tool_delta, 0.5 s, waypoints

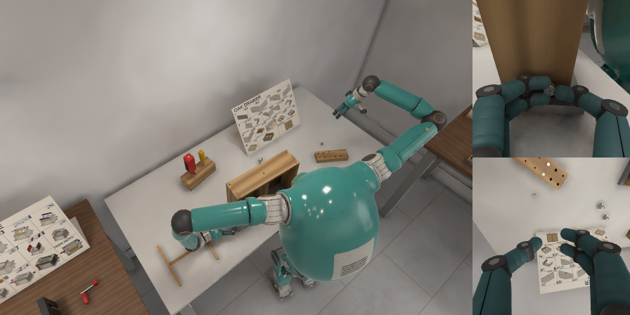R 502 1093 1088, -31 94 16, -75 -13 -65, 24, tips 0 -21 146, 12 21 147, -12 20 147. L -31 1361 638, 82 14 56, 56 0 -83, 4, tips 0 12 129, 12 -9 130, -12 -9 130. Base. Camera 1403, -1 80 60, 100 2 0

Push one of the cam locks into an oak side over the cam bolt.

R500500500500500500501t500500500i500500500m500500500 L500500503500500500496t500498499i500502499m500503499
